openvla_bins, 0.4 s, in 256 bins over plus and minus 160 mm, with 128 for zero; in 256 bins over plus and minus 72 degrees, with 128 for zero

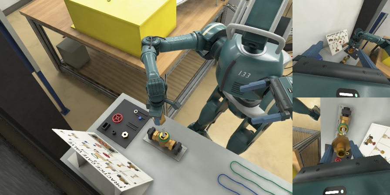R 56 87 999, 10 60 79, -21 79 -57, 51. L 312 19 679, -94 23 27, -1 -77 63, 110. Base. Camera 1077, -10 -60 -79

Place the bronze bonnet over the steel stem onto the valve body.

142 148 132 127 119 117 96 128 128 128 128 128 128 255 128 128 128
